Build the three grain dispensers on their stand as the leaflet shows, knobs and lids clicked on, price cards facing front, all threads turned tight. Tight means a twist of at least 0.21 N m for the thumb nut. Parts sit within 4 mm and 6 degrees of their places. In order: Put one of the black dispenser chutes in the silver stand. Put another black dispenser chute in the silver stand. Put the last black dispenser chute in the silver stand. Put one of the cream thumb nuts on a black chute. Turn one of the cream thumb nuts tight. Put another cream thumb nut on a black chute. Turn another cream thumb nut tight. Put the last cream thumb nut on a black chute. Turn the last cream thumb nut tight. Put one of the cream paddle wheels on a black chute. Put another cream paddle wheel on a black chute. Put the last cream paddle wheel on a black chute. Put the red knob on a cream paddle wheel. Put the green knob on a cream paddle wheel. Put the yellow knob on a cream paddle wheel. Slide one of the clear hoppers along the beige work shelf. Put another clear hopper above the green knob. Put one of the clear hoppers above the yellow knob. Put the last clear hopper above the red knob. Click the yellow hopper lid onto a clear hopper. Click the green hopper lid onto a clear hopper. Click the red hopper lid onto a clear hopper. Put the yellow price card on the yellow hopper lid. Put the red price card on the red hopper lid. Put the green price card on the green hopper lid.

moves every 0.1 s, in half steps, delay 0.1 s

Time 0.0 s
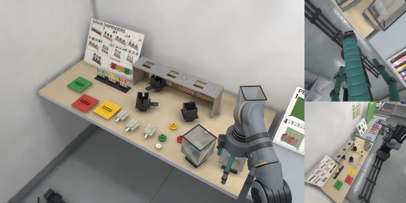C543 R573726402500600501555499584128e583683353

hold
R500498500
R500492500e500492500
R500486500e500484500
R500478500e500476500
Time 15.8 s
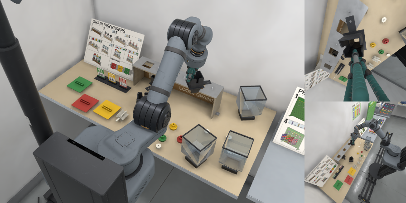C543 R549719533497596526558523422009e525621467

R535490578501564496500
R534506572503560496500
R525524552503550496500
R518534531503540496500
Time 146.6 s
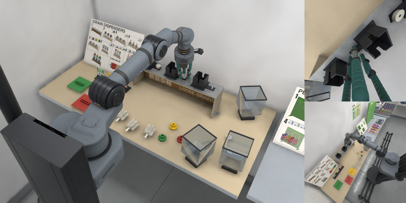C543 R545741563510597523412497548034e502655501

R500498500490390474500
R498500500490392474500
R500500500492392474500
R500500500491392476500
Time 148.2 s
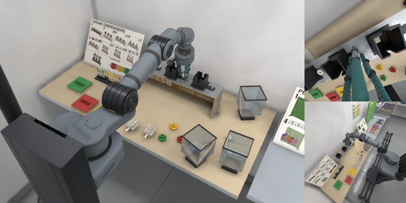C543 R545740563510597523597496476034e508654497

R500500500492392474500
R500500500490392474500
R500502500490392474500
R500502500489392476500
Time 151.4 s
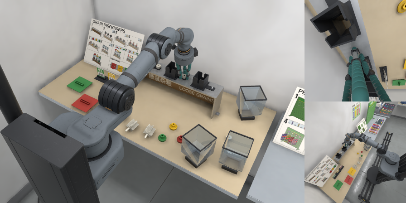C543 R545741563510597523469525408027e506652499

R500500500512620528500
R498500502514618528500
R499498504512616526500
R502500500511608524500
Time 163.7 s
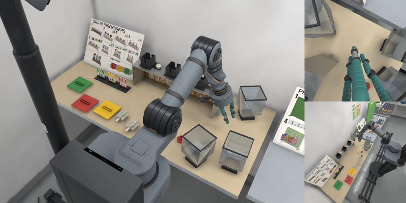C543 R594753496536593506559482422033e546635465

R451458570500434500500
R453460570500434500500
R457462572500434502500
R466466576500436502500e513508478
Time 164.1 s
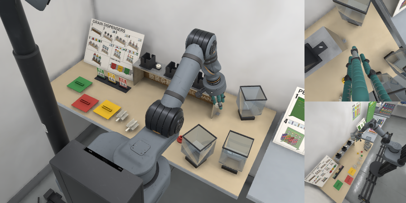C543 R583742511530593522590480461033e541628464

R472470579502436502500
R484476582501434504500
R497478589501434504500
R508486580503442505500
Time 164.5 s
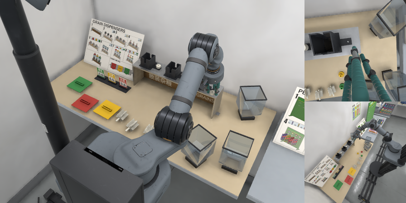C543 R578735528517593532598480508033e544632462

R517494565504452503500
R516498539504470501500
hold
hold
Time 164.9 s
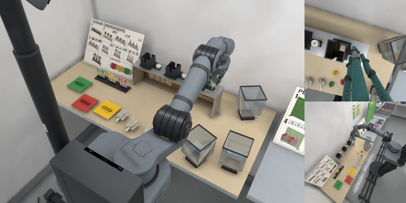C543 R581733541503593535589481541033e550646466

hold
hold
hold
R500500500
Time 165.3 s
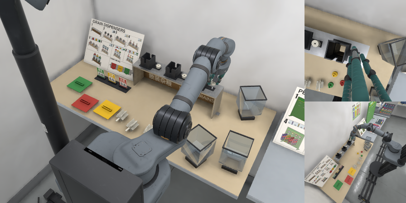C543 R581733541504593537589481541033e550646466

hold
hold
hold
R500506500502500502500
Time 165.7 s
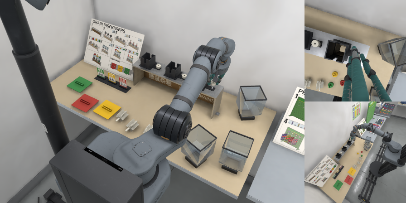C543 R581733541504593536589481541033e550646466

R500510500
R502512500
R500514502
R500516502
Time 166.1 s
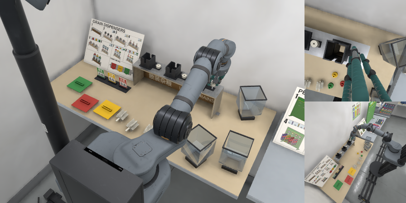C543 R581735541503593537589481541033e550648466

R500514500
R500508498
hold
R500500500
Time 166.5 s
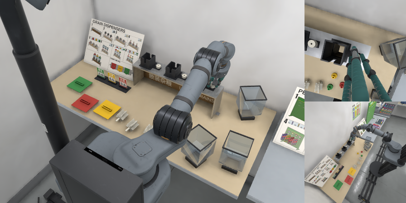C543 R581738541503593537589481541033e551649466

hold
hold
R500506500
R500510500500502500500
R502506500500514500500
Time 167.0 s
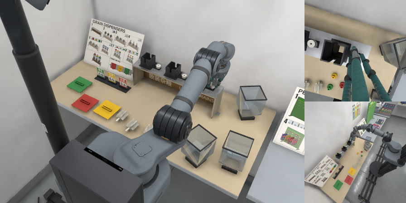C543 R581739542503593537590481540033e551650467

R502502500500528500500
R502502500500534500500
R502502498500534500500
R502502498500534500500
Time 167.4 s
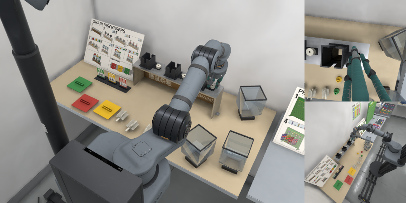C543 R581739542510593536596481521033e548647468

R502502498500530500500
R502502498498518500500
R500500500498506500510
R500500500500502500507
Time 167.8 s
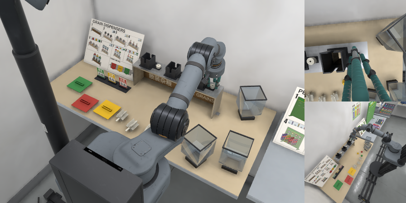C543 R582739541516593534598481504033e545645469

hold
hold
R500500500498500500500
R499502496493500503500
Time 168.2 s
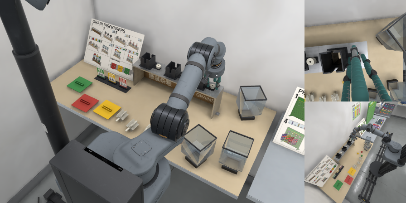C543 R582739541516593533598481504040e545645470

R497502491489498506500
R495502491487498508500
R495502491487492508494
R497502495487456494500
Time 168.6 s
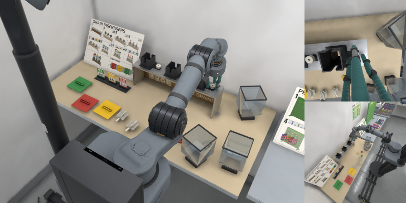C543 R581739540511596526599487507040e545649471

R498502498489418482500
R498500498491400476500
R502498498491396476500
R500500500491396476500
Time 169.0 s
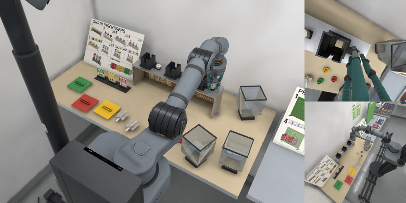C543 R581740539509597524574477563034e546653472

R500502502491398476500
R500500502490396474500
R500500500490396474500
R500500500489396476500
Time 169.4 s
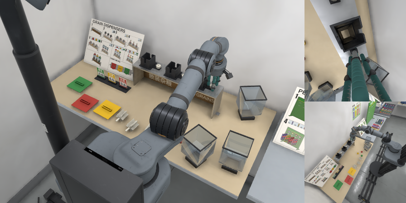C543 R581740539510597523503476597034e546654472

R502500500491402478492
R500500500496440485500
R500500500499480494500
hold
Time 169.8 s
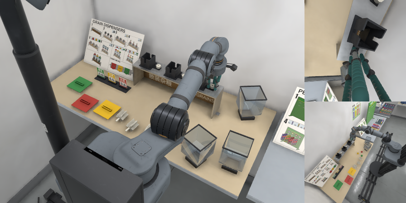C543 R581740539510597523448485584027e546655471

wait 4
R498498500
hold
hold
R498498500504544511500
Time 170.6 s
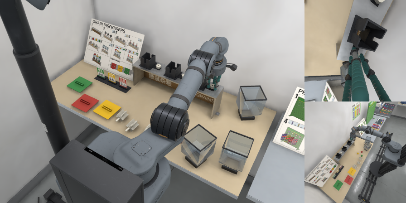C543 R581740539510597523448485584027e546655472

R498498500509590522500
R498498500510606526500
R498498502510606526500
R498498502510608526500
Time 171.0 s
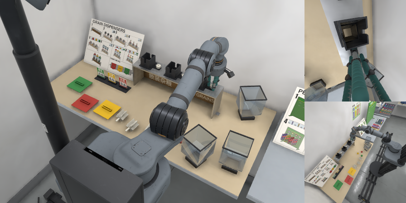C543 R581740539510597523511476596027e546654472

R498498502510606526500e500500500
R500498502510606526500
R500498502510608526500
R500498502510608526500
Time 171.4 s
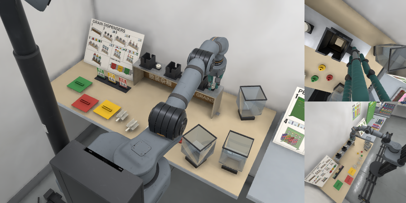C543 R581740539510597523581479555028e545654472

R500498502512608526497
R500500502513608524500
R500500502511606524500
R500500502510606526500
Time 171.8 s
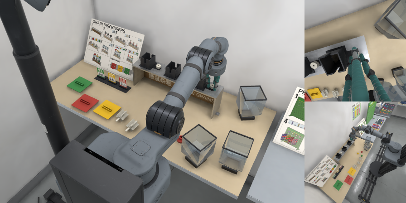C543 R581739539510597523597495477028e545652473

R499502504512606526500
R499502504513606524500
R499502504511606524500
R499502504510608526500
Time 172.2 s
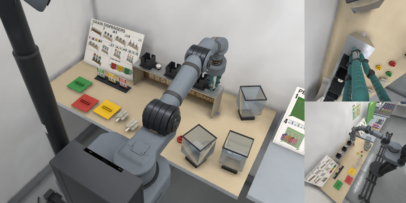C543 R581739539510597523549515414027e543651474

R501502504510606526500
R502500502510608526500
R502500502511606524500
R500502502511608524500
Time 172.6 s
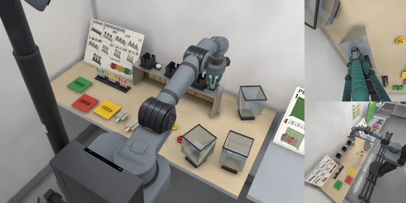C543 R581739539509597522468524408027e542652475

R500502500511608524500
R500504500510608526500e496502499
R500504502510606526500
R500504502510606526500
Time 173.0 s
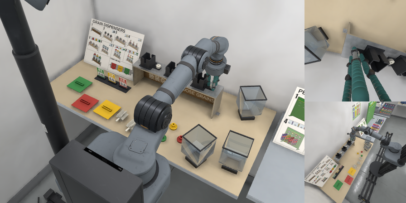C543 R581739539510597523409518464028e540653476

R500504502510608526500
R500502502511608524500
R500502500509600524500
R500502500506560515500
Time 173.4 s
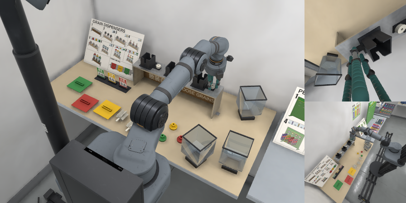C543 R581740539510597523410499543027e539655476

R498500500503520505500
hold
R498500500
R498500500498500500507
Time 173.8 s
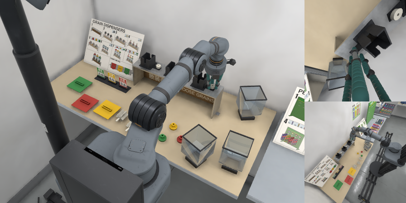C543 R581740539510597524419494558027e538656476

hold
R498498500500490498500
R500498500498452490500
R502498500491410478500
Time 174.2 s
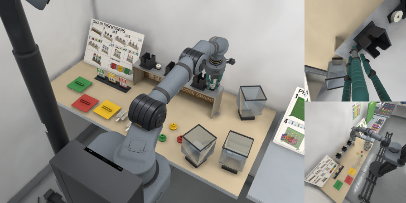C543 R580740539510597523414496552034e538656476

R504500501490392474500
R502500500490388474500
R500500500490388474500
R498500500490386474500
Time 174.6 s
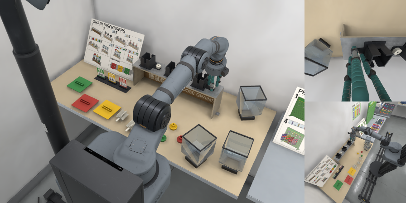C543 R581739539510597523405516474034e540654476

R502500500490386474500
R502500500490388474500
R500500500492388474500
R500498500492388474500
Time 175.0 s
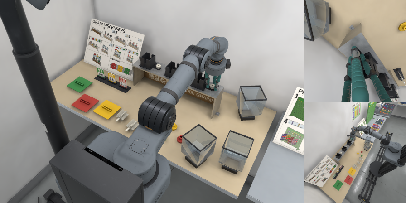C543 R581740539510597523463525411034e542652475

R500500498490388474500
R500500500490388474500
R500500500490388474500
R500500500490388474500
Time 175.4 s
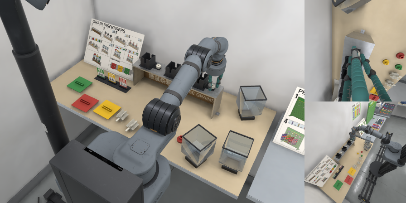C543 R581739539510597524548516414034e543651474

R500500500490388474500
R500500500490388474500
R500500500490388474500
R500500500490388474500
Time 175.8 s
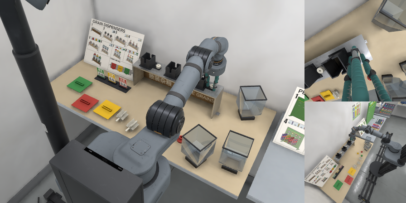C543 R581739539510597524598495479034e545651473

R500500498490388474500
R500500500490386474500
R500500500490386474500
R500502500490388474500
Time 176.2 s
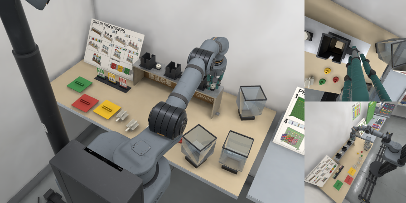C543 R581739539509597524577478560034e546653472

R500500500490388472500
R500500500490388472500
R498500500490388474500
R500500498489396476491
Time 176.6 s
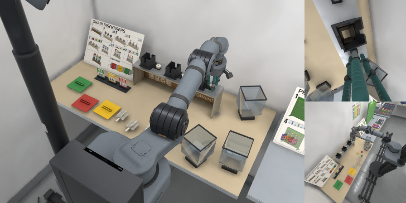C543 R580739539509597524499476597034e546654472

R502500500494436485500
R500500500499476494500
R500500502
R500500502500508502500
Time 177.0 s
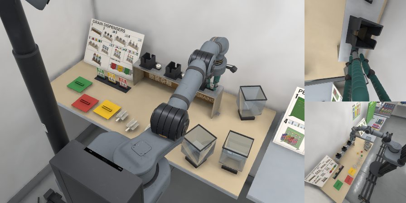C543 R581739539509597524459482590027e546654471

R500500502504546511500
R500500502509588520500
R500500502510606526500
R500502502510608526500
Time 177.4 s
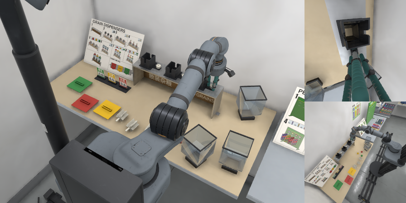C543 R581739539510597523503476597028e546654472

R500502502510608526500e500500500
R500502502510608526500
R500500502510608526500
R500500500510608526500
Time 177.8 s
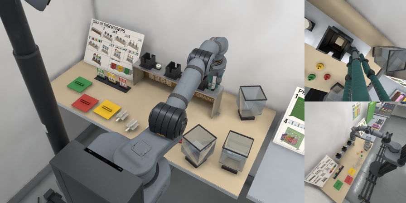C543 R581740539510597523577478560028e545654472

R500500500512608526500
R500500500512608526500
R498500500510608526500
R498502502510608526500
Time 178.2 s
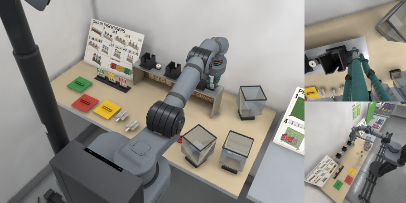C543 R581739539510597524598494482027e545652473

R498502502510608526500
R498502502510608526500
R497500504510608526500
R499500504510608526500
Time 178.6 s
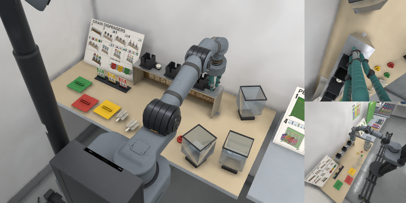C543 R581740539510597523553514416027e543651474

R500500502512608526500
R500500502513608524500
R500498502511608524500
R498498502510608526500
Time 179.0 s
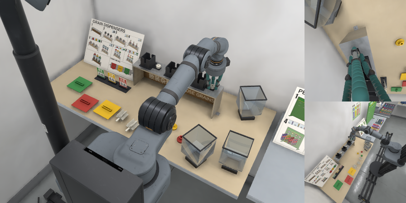C543 R581740539510597523472525407028e542652475

R500500502510608526500
R497500504510608526500e498506502
R499500504510608526500
R499502504510608526500
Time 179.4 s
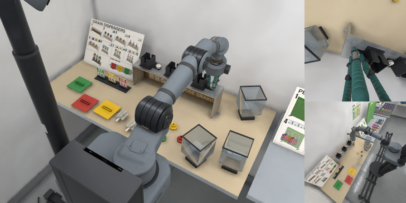C543 R581740539510597522409518461027e541653476

R499502504511608524500
R499502504511608524500
R499500504511608524500
R500500502511600524500
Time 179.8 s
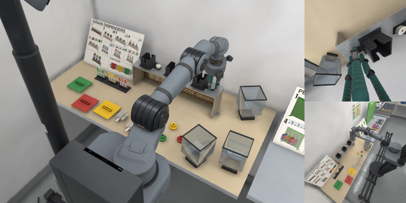C543 R581740539509597523409499541027e539655476

R500500502508562515500
R500500502503522507500
hold
hold
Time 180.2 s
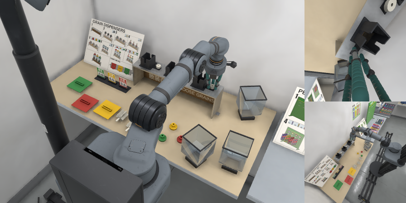C543 R581740539509597523432489572027e538657476

R500502502500500500507
hold
hold
hold
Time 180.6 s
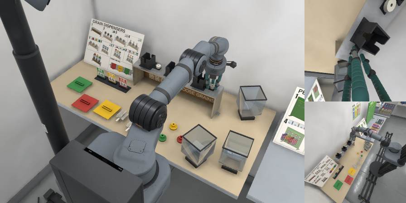C543 R580740539509597523432489572034e538657476

R500498498500492498500
R500498498496454487500
R500500500491412478500
R500502500489396476500
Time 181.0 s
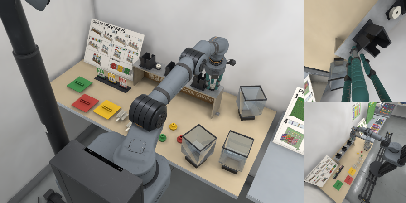C543 R580740539510597523416496554034e538656476

R504500499491394476500
R500498498492392474500
R500498500492392474500
R498500502490392474500
